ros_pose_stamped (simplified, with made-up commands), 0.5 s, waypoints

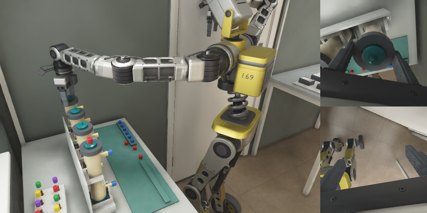R 275 -318 1226, 3 -7 -100, 13 -99 7, 110. L 555 475 1031, 0 -1 -100, 55 -83 0, 68. Base. Camera -291 1003 1503, 50 -72 -48, -82 -58 1
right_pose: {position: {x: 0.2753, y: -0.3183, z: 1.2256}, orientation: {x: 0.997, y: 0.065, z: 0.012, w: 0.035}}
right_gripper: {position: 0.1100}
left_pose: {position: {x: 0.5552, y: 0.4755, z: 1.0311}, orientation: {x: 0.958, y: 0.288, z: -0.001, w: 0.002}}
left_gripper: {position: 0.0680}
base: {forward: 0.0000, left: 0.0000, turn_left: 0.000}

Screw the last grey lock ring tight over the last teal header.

right_pose: {position: {x: 0.2752, y: -0.3183, z: 1.2257}, orientation: {x: 0.997, y: 0.065, z: 0.012, w: 0.035}}
left_pose: {position: {x: 0.5550, y: 0.4755, z: 1.0310}, orientation: {x: 0.974, y: 0.227, z: -0.001, w: 0.002}}
left_gripper: {position: 0.0851}
base: {forward: -0.0001, left: 0.0000, turn_left: 0.000}
